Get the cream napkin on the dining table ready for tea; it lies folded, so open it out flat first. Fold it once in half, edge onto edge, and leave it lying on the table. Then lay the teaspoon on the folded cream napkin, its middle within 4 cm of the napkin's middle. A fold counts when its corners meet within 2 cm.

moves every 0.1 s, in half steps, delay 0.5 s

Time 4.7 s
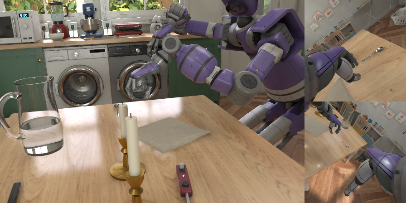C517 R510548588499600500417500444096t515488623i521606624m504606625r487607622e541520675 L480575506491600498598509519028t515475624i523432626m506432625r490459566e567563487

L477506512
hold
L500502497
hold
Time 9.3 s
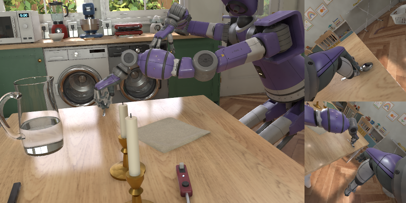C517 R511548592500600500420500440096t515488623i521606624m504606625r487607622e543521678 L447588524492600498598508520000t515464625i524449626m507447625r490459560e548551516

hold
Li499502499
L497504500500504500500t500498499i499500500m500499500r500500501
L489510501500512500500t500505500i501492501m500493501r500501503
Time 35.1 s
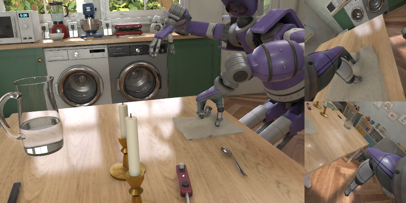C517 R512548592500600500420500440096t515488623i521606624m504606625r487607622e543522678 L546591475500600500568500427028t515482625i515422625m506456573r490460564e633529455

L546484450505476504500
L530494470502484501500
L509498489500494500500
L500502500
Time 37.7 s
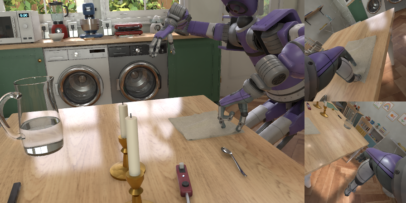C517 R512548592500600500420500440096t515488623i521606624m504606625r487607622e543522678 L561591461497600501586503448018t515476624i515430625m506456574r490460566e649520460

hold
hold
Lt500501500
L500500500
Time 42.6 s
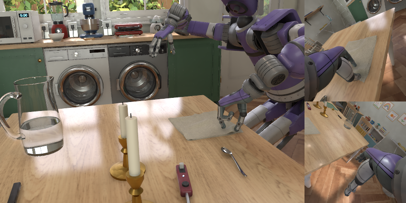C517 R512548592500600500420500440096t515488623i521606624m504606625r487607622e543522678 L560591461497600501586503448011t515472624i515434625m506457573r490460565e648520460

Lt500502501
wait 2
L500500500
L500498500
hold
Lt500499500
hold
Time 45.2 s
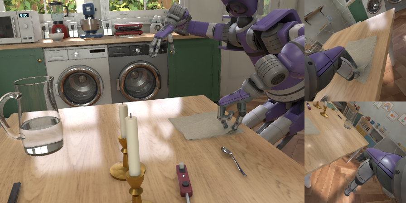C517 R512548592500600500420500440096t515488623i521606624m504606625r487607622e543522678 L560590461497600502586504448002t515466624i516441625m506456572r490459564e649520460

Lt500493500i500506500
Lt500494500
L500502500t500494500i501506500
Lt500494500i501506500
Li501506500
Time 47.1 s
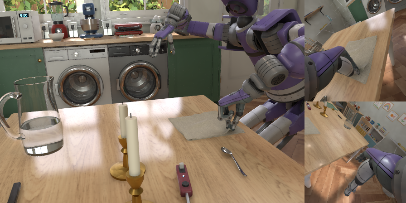C517 R512548592500600500420500440096t515488623i521606624m504606625r487607622e543522678 L560591461497600502586504448000t515461626i517448626m506457570r490460562e648520460

Lr500499498
Lm500499498
L496492499500498500500r500499499
L491480498500494497500m500499499r500499499
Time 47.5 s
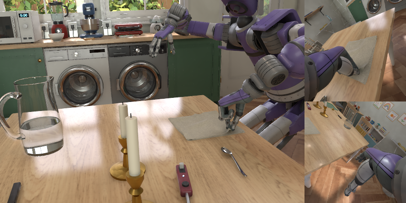C517 R512548592500600500420500440096t515488623i521606624m504606625r487607622e543522678 L560591461497600502586504448000t515461626i517448626m506457566r490459558e648520460

L487468497498490496500
L483462496498486496500
L484468497498488496500
L493484499
hold
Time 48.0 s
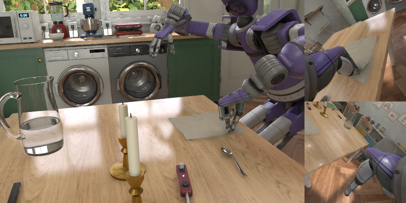C517 R512548592500600500420500440096t515488623i521606624m504606625r487607622e543522678 L559589461497600501586503449000t515461626i517448626m506456563r490457556e648520460

hold
hold
L477474494500486500500
L452448489500474500500
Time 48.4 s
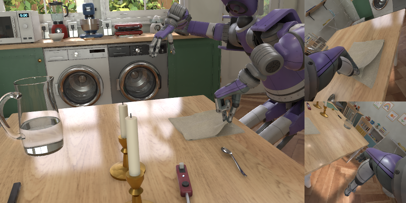C517 R512548592500600500420500440096t515488623i521606624m504606625r487607622e543521678 L556582460500600500590500457000t515461626i517448626m506455563r490457556e647519459

L439440486500468500500
L437444485502464501500
L439456483500462503500
L437470485499464502500
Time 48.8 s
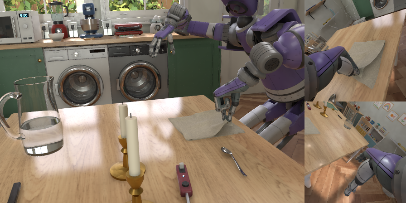C517 R512548592500600500420500440096t515488623i521606624m504606625r487607622e543522678 L554580460500600500592500460000t515461626i517448626m506455563r490457556e647519459

L435482485500464500500
L435490485500464500500
L439496486500464500500
L440498484499464502500
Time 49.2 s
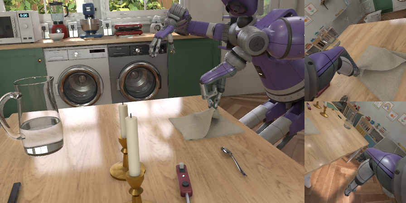C517 R512548592500600500420500440096t515488623i521606624m504606625r487607622e543521678 L541568456500600500599500486000t515461626i517448626m506455563r490457556e638523456

L437500485497462500500e428526503
L439500486498464499500e430520507
L439500486500464500500e426520511
L437504485499464502500e425520516
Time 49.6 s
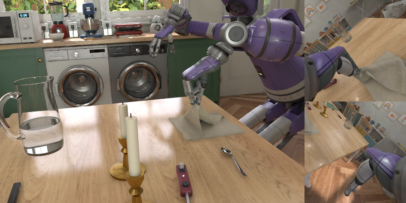C517 R512548592500600500420500440096t515488623i521606624m504606625r487607622e543521678 L527566453500600501599500513000t515461626i517448626m506455563r490457556e624533454

L437508485497464500500e425520521
L437514485497464500500e424518526
L436524486499464502500e427512528
L435534485499466502500
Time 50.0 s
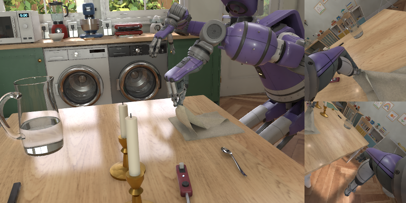C517 R512548592500600500420500440096t515488623i521606624m504606625r487607622e543522678 L512566449500600501590500544000t515461626i517448626m506455563r490457556e608538456

L433544484496464502500
L436554483496466502500
L437560485496468502500
L446562487496472502500
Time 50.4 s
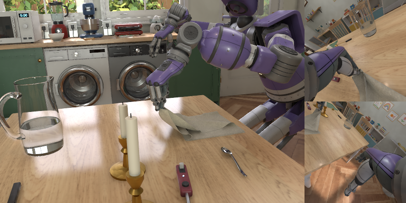C517 R512548592500600500420500440096t515488623i521606624m504606625r487607622e543522678 L500569446500600500577500564000t515461626i517448626m506455563r490457556e591542461

L469556493496484502500
L490546497496494502500
L497528497
hold
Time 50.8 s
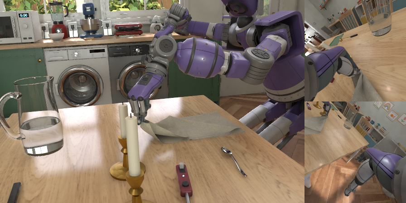C517 R512548592500600500420500440096t515488623i521606624m504606625r487607622e543521678 L485579442499600499557501582000t515461626i517448626m506455563r490457556e574544472

L500502500
hold
hold
L498500499
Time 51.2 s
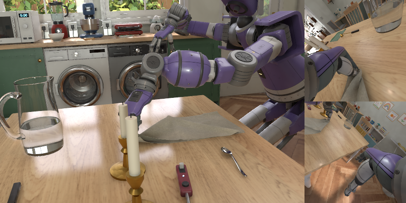C517 R512548592500600500420500440096t515488623i521606624m504606625r487607622e543522678 L481589441498600497551504586000t515461626i517448626m506455563r490457556e569547477

L498500496t500493497i501505498m500500502r500501502
L497500495t500506499i499492500m500501507r500503506
L495500493t499514499i498482500m500501507r500502506
L495500493t500516499i498478500m500500506r500501506
L495500493t500512499i499486499m500500502r500500506
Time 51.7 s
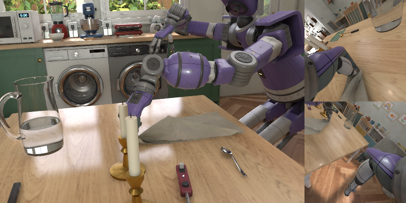C517 R512548592500600500420500440096t515488623i521606624m504606625r487607622e543522678 L481589441498600497551504586000t515461626i517448626m506455563r490457556e569547477

L496498492t500505500i500496500m500500502
L496494492t500501500i500501500m500500502
L495486493m500500502
L498478496m500500502
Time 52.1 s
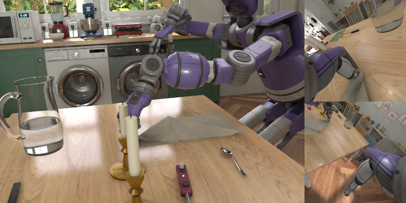C517 R512548592500600500420500440096t515488623i521606624m504606625r487607622e543522678 L480589440498600497551504586012t515472625i515434626m506456570r490459562e568547478

L504460501500502500500m500500502
L513444503500506503500
L539458506499516504500
L567486513499526504500e595516428
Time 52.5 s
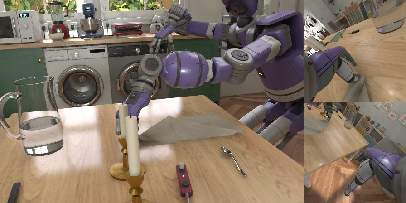C517 R512548592500600500420500440096t515488623i521606624m504606625r487607622e543522678 L479588438498600497551504586019t515477624i515429626m507456572r490459566e566545479

L580498517499530504500
L581502518499532504500
L580502519499534504500
L580502519499534504500
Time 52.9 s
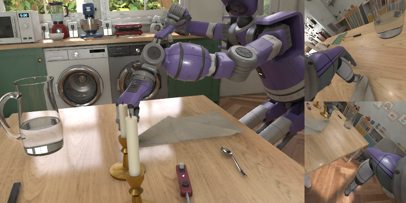C517 R511548592500600500420500440096t515488623i521606624m504606625r487607622e543522678 L483578439496600496556505583019t515477624i515429626m507456574r490459566e573544473

L578502518498534506500
L578502518498534506500
L578502518499532504500
L578502518501534506500
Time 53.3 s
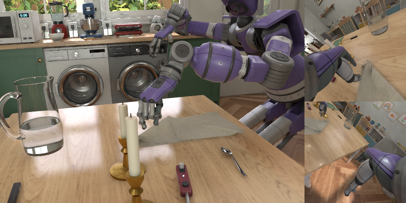C517 R511548592500600500420500440096t515488623i521606624m504606625r487607622e543522678 L500578443491600495574510567019t515477624i515430626m507456574r490459566e597546460

L576502518501534506500
L577502517499532504500
L577502517499534504500e577426520
L580502516499534504500e572432526
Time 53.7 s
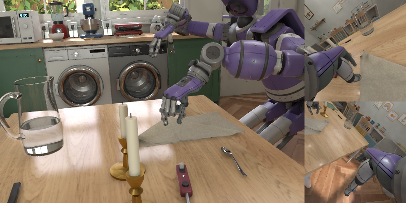C517 R512548592500600500420500440096t515488623i521606624m504606625r487607622e543522678 L517578447486599495587515546019t515477624i515430626m507456574r490459566e621537454

L578502515499532507500e564442529
L578502515498532506500e561462530
L575502513498530506500
L578502512498532506500
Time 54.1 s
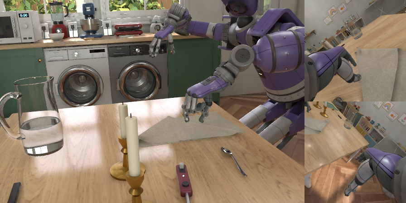C517 R512548592500600500420500440096t515488623i521606624m504606625r487607622e543522678 L534579451481598498596519522019t515477624i515430626m507456574r490459566e639521457

L568502515499528504500
L552500512500522503500
L529502506502512501500
L510502500500504500500
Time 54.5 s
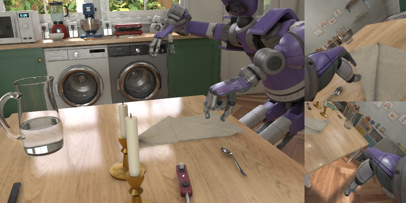C517 R511548592500600500420500440096t515488623i521606624m504606625r487607622e543521678 L553579455476597502597524496019t515477624i515430626m507456574r490459566e654513463

hold
hold
L506512487500506500500
L512524473500512500500
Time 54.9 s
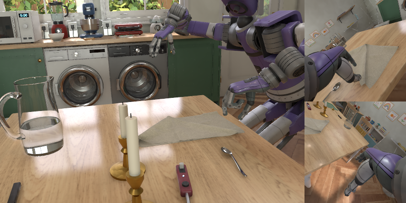C517 R512548592500600500420500440096t515488623i521606624m504606625r487607622e543522678 L562579457474597505595526483019t515477624i515430626m507456574r490459566e665519468

L509528476500512500500
L507526485500508500500
L502526494
L498526499
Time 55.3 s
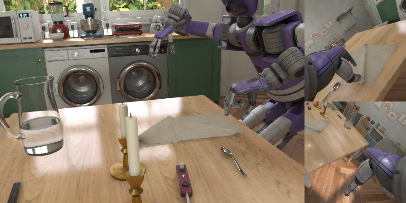C517 R512548592500600500420500440096t515488623i521606624m504606625r487607622e543522678 L563580456475597505595526481019t515477624i515430626m507456574r490459566e665520468

L497524497
L497522500
L499514502
hold
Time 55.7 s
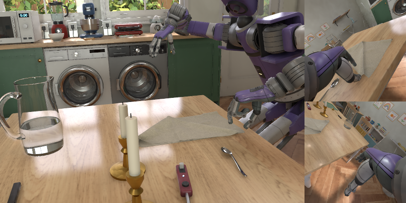C517 R512548592500600500420500440096t515488623i521606624m504606625r487607622e543522678 L564587453475597507593526474019t515477624i515430626m507456574r490459566e663524466

hold
L497504500t500498500i500504499
L496504502t500496500i500506500
L496504502
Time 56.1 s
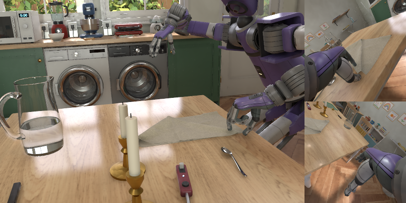C517 R512548592500600500420500440096t515488623i521606624m504606625r487607622e543521678 L564590453475597506593526475018t515476624i515430626m507456574r490459566e662526466

L496504502t500496500i500504500
L496504502t500497500i500506500
Lt500497500
Lt500497500i501505500
Lt500497501i501506500
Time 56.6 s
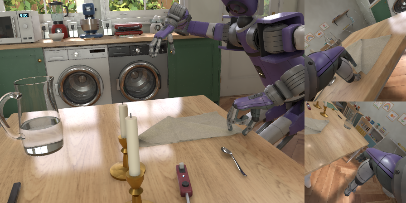C517 R512548592500600500420500440096t515488623i521606624m504606625r487607622e543522678 L563590453475597506593526475014t515474624i515433625m507456574r490459566e662525465

Lt500497500i501506500
Lt500496500i501506500
Lt500495500i501506499
Li501506499
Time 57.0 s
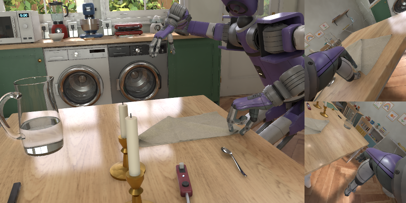C517 R512548592500600500420500440096t515488623i521606624m504606625r487607622e543522678 L563590453475597506593526475007t515470624i516440626m507456574r490459566e661526465

Lt499496500i500505499
Lt500495500i500504499
Lt500494500
Lt500493500
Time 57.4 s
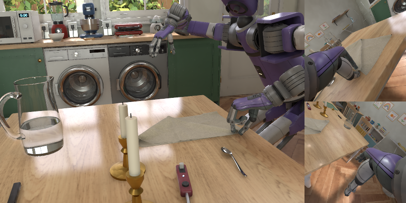C517 R512548592500600500420500440096t515488623i521606624m504606625r487607622e543522678 L563590453475597507593526475000t515466624i517446626m507456574r490459566e661526465

Lt500494499i500502499
Lt500492497i501507498m500500499r500500499
L497498500t501488495i502512496m500500497r500500497
L493482502500500497500t501487496
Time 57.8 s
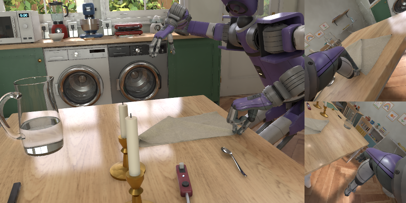C517 R512548592500600500420500440096t515488623i521606624m504606625r487607622e543522678 L563590453475597507593526475000t515463625i517449625m507456574r490459566e661526465

L487462503499500494500m500500497r500500497
L483452504498500493500m500500497r500500497
L483452504m500500497
L490468502500500497500m500500497r500500497
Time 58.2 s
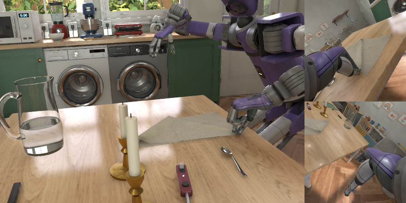C517 R512548592500600500420500440096t515488623i521606624m504606625r487607622e543522678 L563590453475597507593526475000t515462625i517449625m507456574r490459566e661526465

Lm500500497r500499497
Lm500500497
Lm500500497r500499497
L498498506m500500497
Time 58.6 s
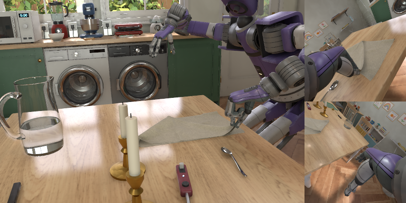C517 R512548592500600500420500440096t515488623i521606624m504606625r487607622e543522678 L560582454479598506594522475000t515462626i517449625m507456570r490459562e660522465

L486484533498500499500m500499498r500499498
L473468561498502496500m500499498
L465458580r500499499
L464456587500500497500
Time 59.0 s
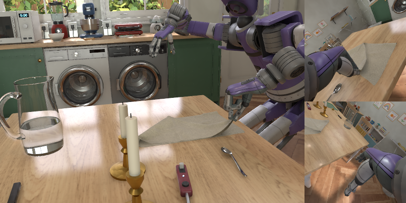C517 R512548592500600500420500440096t515488623i521606624m504606625r487607622e543522678 L559579454480598506594521475000t515462626i517449625m507456566r490458559e659521464

L463454592499500494500
L459454591e457506480
L452460587501502496500
L443466585501502496500
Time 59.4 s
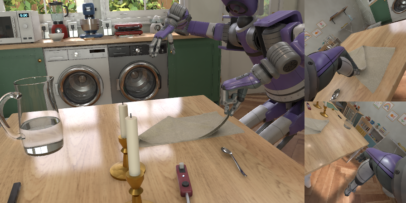C517 R512548592500600500420500440096t515488623i521606624m504606625r487607622e543522678 L556575463482598505595519474000t515462626i517449625m507455563r490457556e657518464

L432474579500504497500
L423482574500504497500
L417492566500506497500
L412498560500506497500
